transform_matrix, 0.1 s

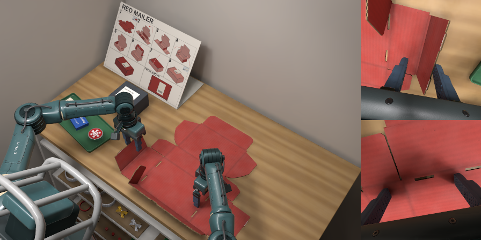R 576 -104 795, 0 1 -100, -100 -1 0, 110. L 534 201 864, 1 -9 -100, 0 100 -9, 44. Base. Camera -123 -514 2141, 51 39 -76, 62 -78 1
right matrix: 0.013 -1.000 0.000 0.576 -1.000 -0.013 0.005 -0.104 -0.005 0.000 -1.000 0.795; gripper: 0.110
left matrix: -1.000 0.004 0.006 0.534 0.004 0.996 -0.093 0.201 -0.006 -0.093 -0.996 0.864; gripper: 0.044
base: 0.000 0.000 0.000

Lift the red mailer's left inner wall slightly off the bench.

right matrix: 0.004 -1.000 -0.007 0.576 -1.000 -0.004 0.000 -0.106 0.000 0.007 -1.000 0.784
left matrix: -1.000 0.007 0.005 0.539 0.006 0.995 -0.105 0.200 -0.006 -0.104 -0.995 0.876
